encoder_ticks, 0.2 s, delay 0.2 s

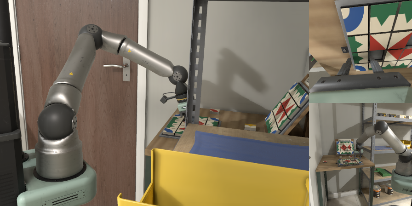R joints -51 49 -75 111 50 45 8, 555 -72 33, 21 -26 -94, 78 62 0, 56. Torso joints 405. Base. Camera -231 -885 443, 56 78 -27, 82 -58 3
1462,2600,1197,3312,2618,2564,2137,56,405,0,0,2048

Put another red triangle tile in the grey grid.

1639,2631,1252,3122,2602,2708,2125,56,405,0,0,2048
